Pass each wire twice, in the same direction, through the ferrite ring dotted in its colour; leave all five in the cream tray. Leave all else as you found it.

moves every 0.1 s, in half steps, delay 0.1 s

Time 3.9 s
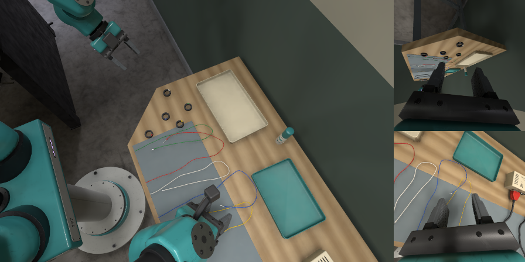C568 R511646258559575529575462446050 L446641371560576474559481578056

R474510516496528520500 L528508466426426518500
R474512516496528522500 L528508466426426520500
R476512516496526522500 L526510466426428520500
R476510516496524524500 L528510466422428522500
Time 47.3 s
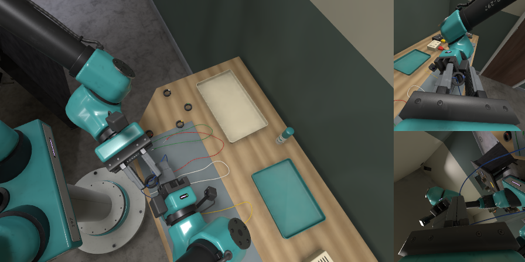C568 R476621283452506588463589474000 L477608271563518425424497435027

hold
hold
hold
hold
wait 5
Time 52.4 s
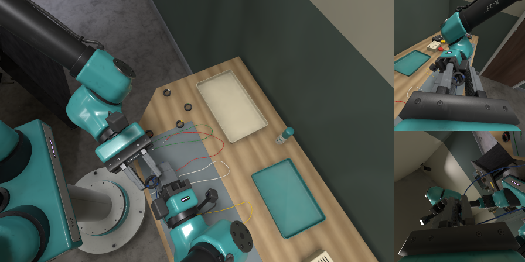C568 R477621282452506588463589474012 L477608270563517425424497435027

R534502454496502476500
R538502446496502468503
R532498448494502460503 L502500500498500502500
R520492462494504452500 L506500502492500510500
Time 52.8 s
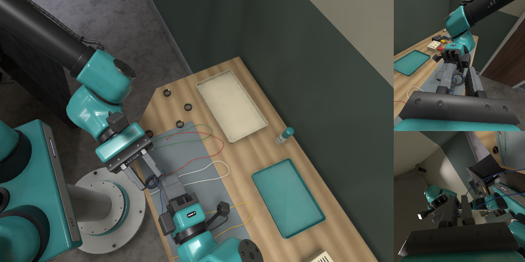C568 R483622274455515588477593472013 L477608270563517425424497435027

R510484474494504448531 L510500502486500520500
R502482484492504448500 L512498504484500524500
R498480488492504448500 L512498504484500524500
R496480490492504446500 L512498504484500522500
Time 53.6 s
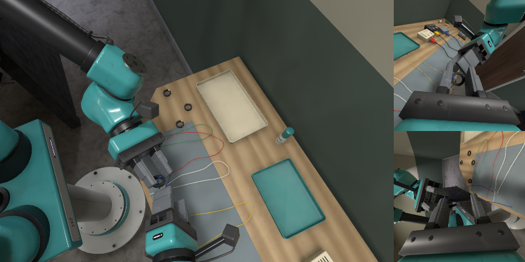C568 R485615265487549586547580462046 L481608272557519420430461440027

R496478490492504448500 L512498502482498524500
R498476490492504446500 L514500502482498524500
R498478492494504448500 L514500504484500522500
R496482498494504448500 L512498506484500522500
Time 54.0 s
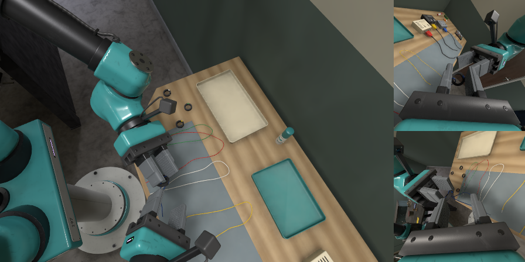C568 R485610263511554583574552457046 L484608272554519418440441446027

R496486502494506448500 L512498504484500524500
R496494510494504450500 L512498504484500522500
R496500516494502454500 L512500502484500520500
R494506522494504458500 L510498502486500518500
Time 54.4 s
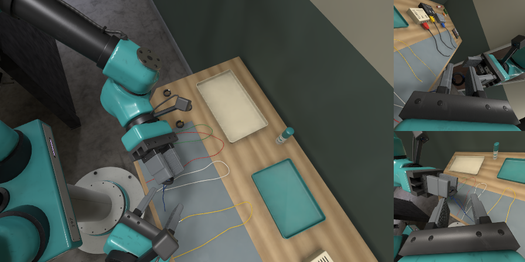C568 R484607263534549580586518452046 L487607273551518416451425455027

R494512524496502464500 L508498502488500516500
R494516526496502468500 L508500504490500514500
R496512520496502474500 L506500502492500512500
R498506510498500486500
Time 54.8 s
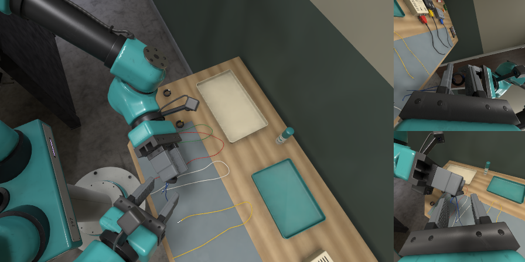C568 R482609269549541577586492450046 L489607274549516414462416462027

hold
hold
hold
hold
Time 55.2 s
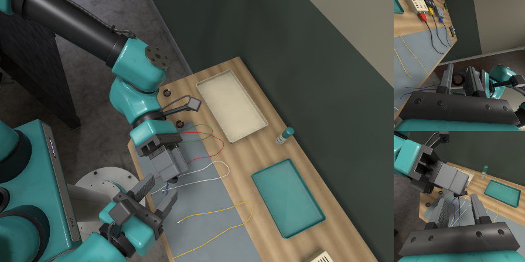C568 R482610270551538577586486450046 L489607274548516414464414464027

hold
hold
R506502506500500500492
R510504512
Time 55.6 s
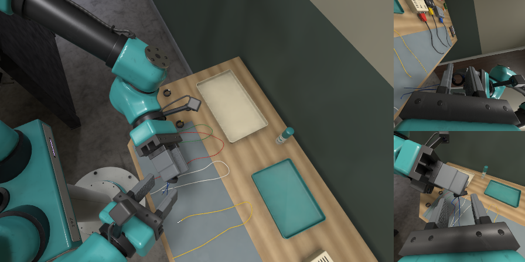C568 R482610270551538577586486450046 L489607274548516414464414464027

R512506514
R510506512502500498500
R510508512
R510506512
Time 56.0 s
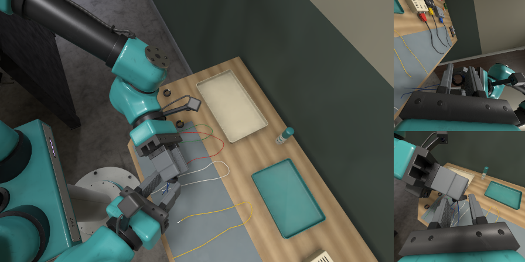C568 R485611273551538577586486450038 L489607274549516414464414464027

hold
R502502502
hold
R500500500500500500462
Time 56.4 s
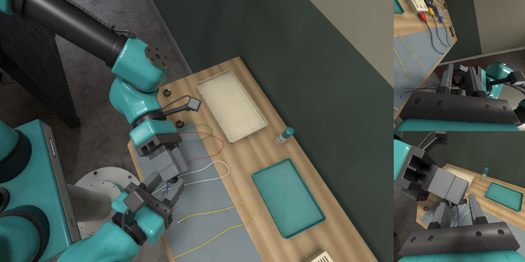C568 R486612274551537577586486450038 L489607274548516414464414464027

hold
hold
hold
hold
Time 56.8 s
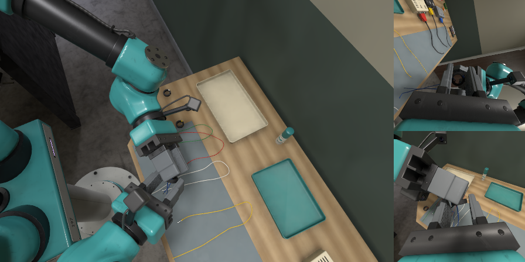C568 R486612274551537577586486450038 L489607274549516414464414464027

hold
hold
hold
hold
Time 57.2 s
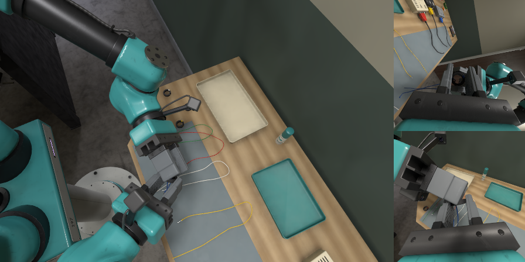C568 R486612274551537577585486450028 L489607274548516414464414464027

hold
L502500498500500500512
hold
hold
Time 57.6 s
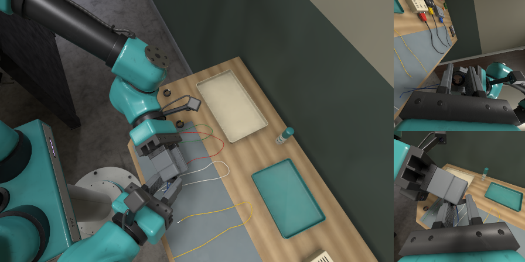C568 R486612274551537577585486450028 L489607274548516414464414464027

hold
hold
hold
hold
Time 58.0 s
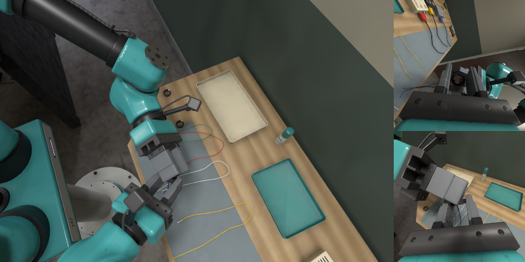C568 R486612274551537577585486450028 L489607274548516414464414464037

hold
hold
hold
hold
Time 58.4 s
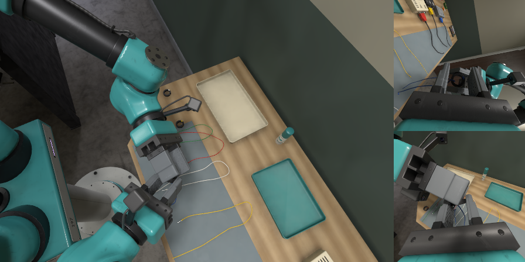C568 R486612274551537577586486450028 L489607274548516414464414464039

hold
hold
hold
hold
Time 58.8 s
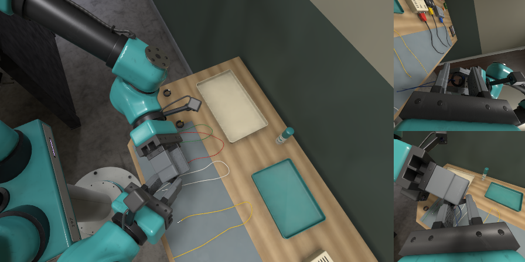C568 R486612274551537577586486450028 L489607274548516414464414464039

hold
hold
hold
hold
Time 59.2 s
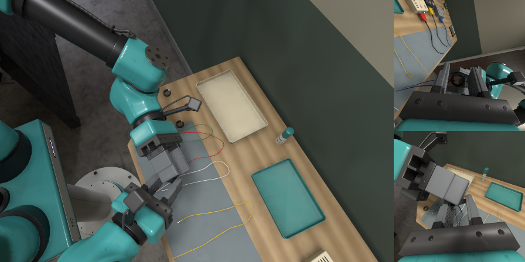C568 R486612274551537577586486450028 L489607274548516414464414464039

hold
L494494522
L488490542500500498500
L484500544508496492500
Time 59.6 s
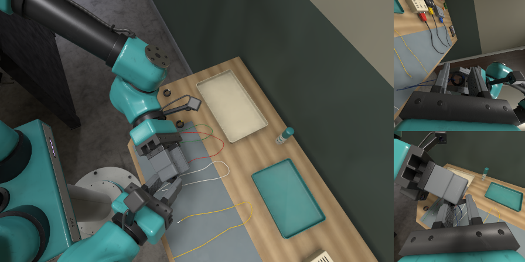C568 R486612274551537577586486450028 L489606275548516414464414464039

L480516532516494486490
L478532516522492478500
L480544500528488472500
L478550494530488470500
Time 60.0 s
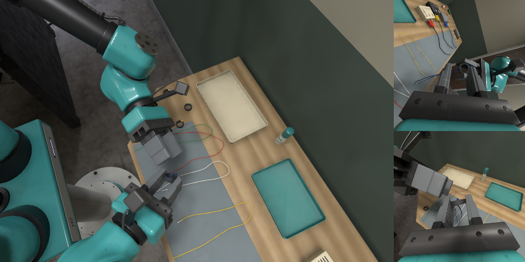C568 R486612274551537577586486450028 L485609282554519418457423454029

L478550492530488472500
L480548494530488472500
L480548494530488470500
L482548492528488470500
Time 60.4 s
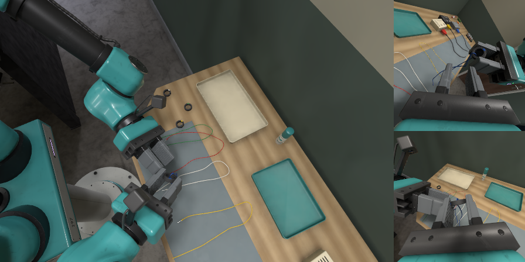C568 R486612274551537577586486450028 L480620281566523429447447434029

L484548488530488470500
L494546486530488470500
L506546482530488470494
L522542476530488472500
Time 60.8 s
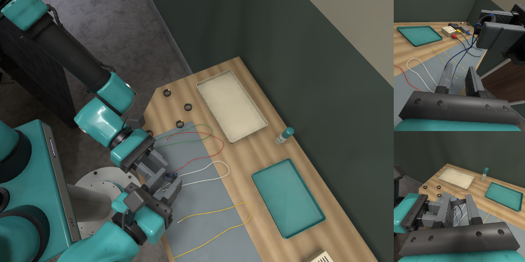C568 R486612274551537577585485450028 L477631278578522441445476420029

L532538474528490474500
L522522482516494484500
hold
hold
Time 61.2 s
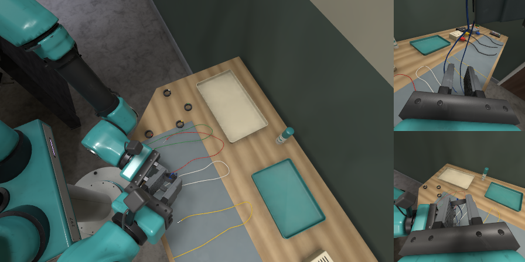C568 R486612274551537577585486450028 L482638274585517450449500414023

hold
hold
hold
hold
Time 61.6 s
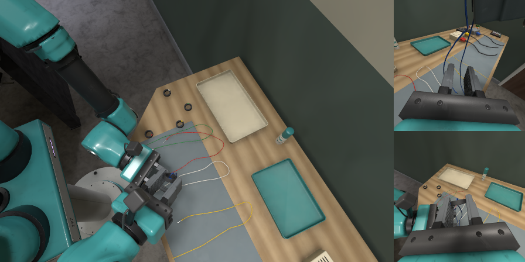C568 R486612274551537577586486450028 L482638274585517450449500414023

hold
L510502494
L520502488
L522504486
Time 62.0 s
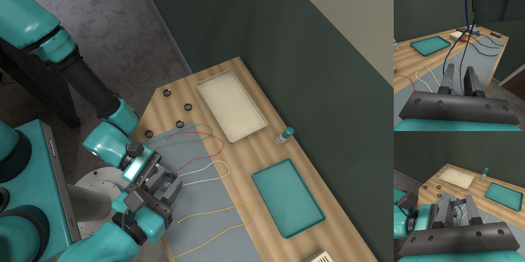C568 R486612274551537577585486450028 L484639273585517450449500414023

L520504488
L512502492
hold
L500500500
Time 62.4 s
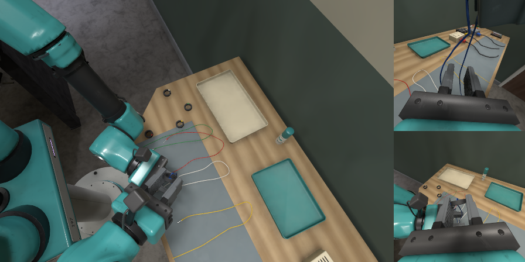C568 R486612274551537577586486450028 L487639271585517450449500414023

L500500500500500500476
hold
hold
hold
hold
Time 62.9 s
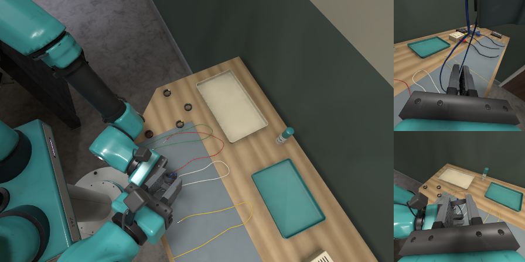C568 R486612274551537577586486450028 L487639270585517450449500414001

hold
hold
hold
R502498500
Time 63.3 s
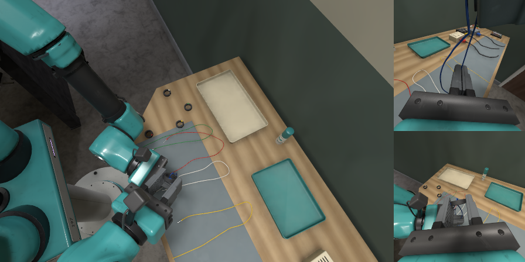C568 R486612274551537577586486450028 L487639271585517450449500414000

R504494502
R504490502
R504490502
R504490504
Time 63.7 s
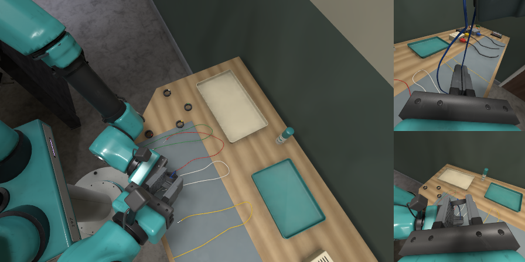C568 R487611274551537577585485450028 L487639271585517450449500414000

R506490504
R506490502
R504492502
R504490502
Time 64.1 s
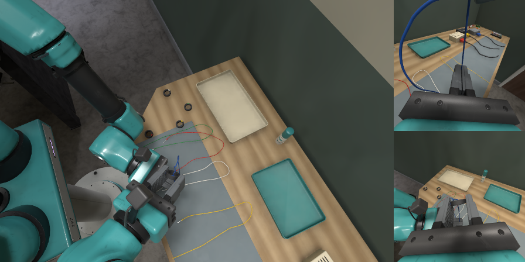C568 R488609275551537577586485450028 L487639271585517450449500414000

R506490502
R504490502
R504490504
R504490504
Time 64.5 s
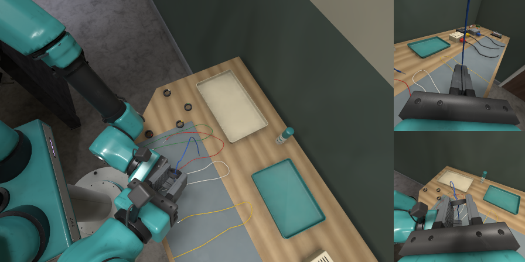C568 R489607276551537577586486450028 L487639271585517450449500414000

R506490502
R506490502
R504490502
R504490502
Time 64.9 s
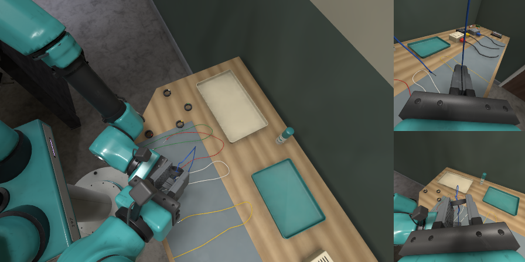C568 R490604276551537577585486450028 L487639271585517450449500414000

R504490502
R504490504
R506490502
R506492502
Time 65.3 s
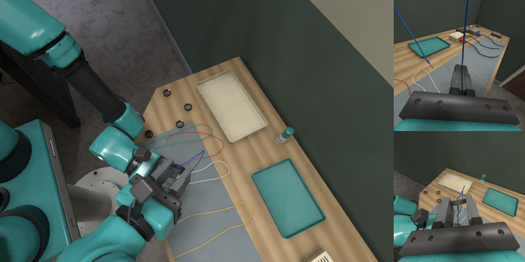C568 R491602277551537577586485450028 L487639271585517450449500414000

R504492502
R504490502
R506490502
R506490504
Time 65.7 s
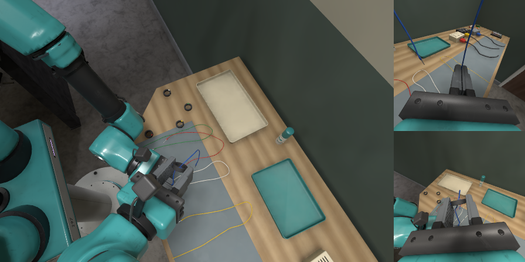C568 R492600277551537577585486450028 L487639271585517450449500414000

R504490504
R504490502
R504492502
R504492502
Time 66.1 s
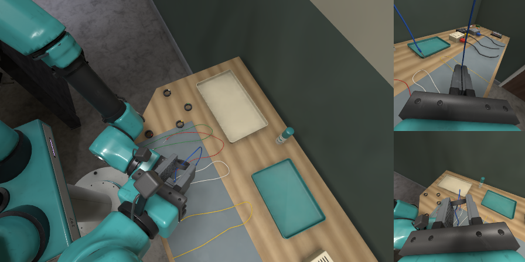C568 R493598278551537577585485450028 L487639271585517450449500414000

R506490502
R506490502
R504490504
R504490504
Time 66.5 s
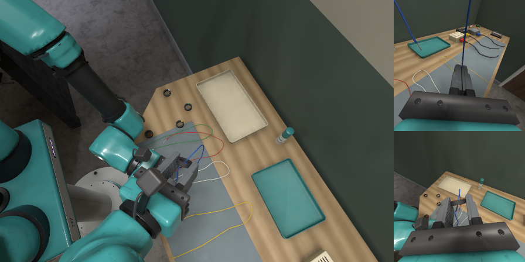C568 R494596278551537577585485450028 L487639271585517450449500414000

R504492502
R504492502
R506490502
R506490502
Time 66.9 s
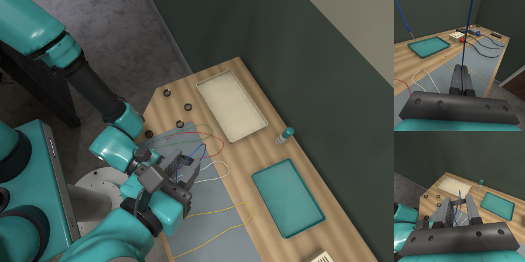C568 R495594279551537577585485450028 L487639271585517450449500414000

R504490502
R504490504
R506492504
R506492502
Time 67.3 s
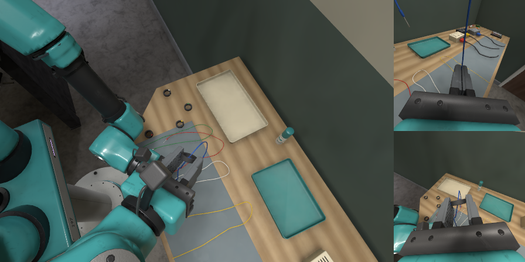C568 R496592280551537577585485450028 L487639271585517450449500414000

R504490502
R502492502
hold
hold
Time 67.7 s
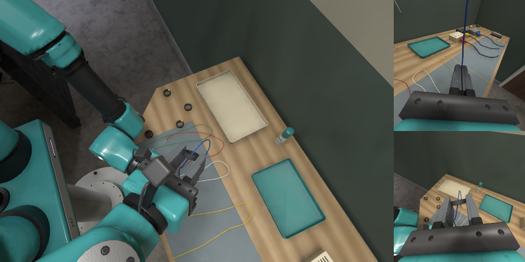C568 R497590280551537577585485450028 L487639271585517450449500414000

R500500500
hold
hold
hold
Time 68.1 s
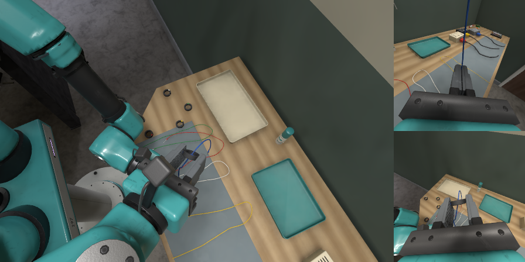C568 R497590280551537577585485450028 L487639271585517450449500414000

L500500500500500500518
hold
hold
hold
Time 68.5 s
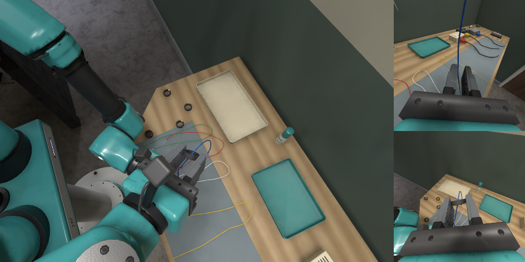C568 R497590280551537577585485450028 L487639271585517450449500414017

L500510500
L500530498
L498542498
L498546496
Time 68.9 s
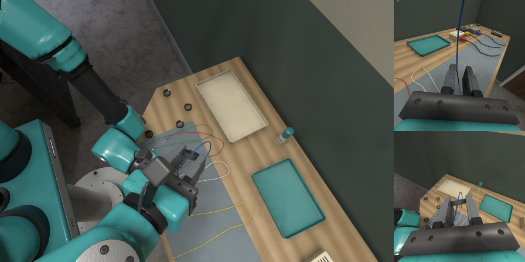C568 R497590280552537577585485450028 L487643270585517450449500414018

L498534496
L498516498
hold
hold
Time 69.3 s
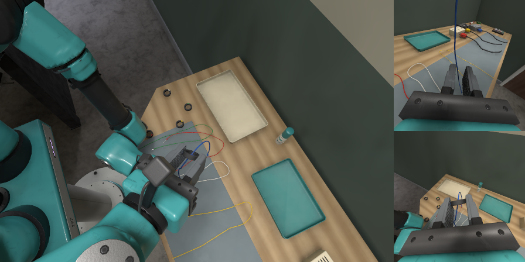C568 R497590280551537577585485450028 L486649270585517450449500414018

L500500500500500500482
hold
hold
hold
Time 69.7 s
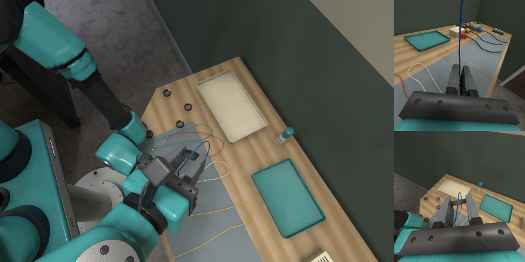C568 R497590280551537577585485450028 L486649270585517450449500414003

hold
hold
hold
hold
